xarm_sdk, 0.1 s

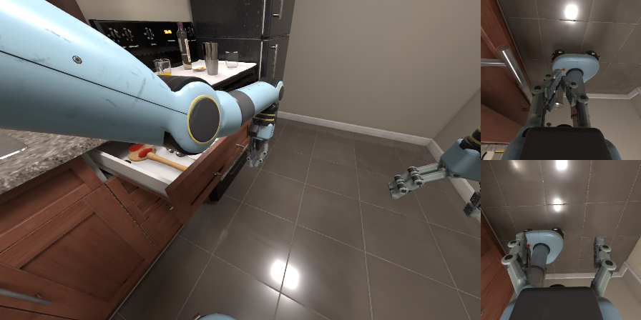R 515 -241 86, -1 0 -100, 0 -100 0, 104. L 541 170 21, -31 0 -95, 0 -100 0, 0. Camera 150 37 384, 69 33 -64, 43 -90 0
right.set_servo_cartesian([514.5, -241.2, 85.8, 179.8, 0.5, 0.0])
right.set_gripper_position(850)
left.set_servo_cartesian([541.1, 169.9, 21.3, -180.0, 18.0, 0.1])
left.set_gripper_position(0)

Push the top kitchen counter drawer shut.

right.set_servo_cartesian([514.4, -241.0, 85.9, 179.8, 0.5, 0.0])
left.set_servo_cartesian([539.5, 185.6, 20.8, -179.5, 18.2, 0.8])
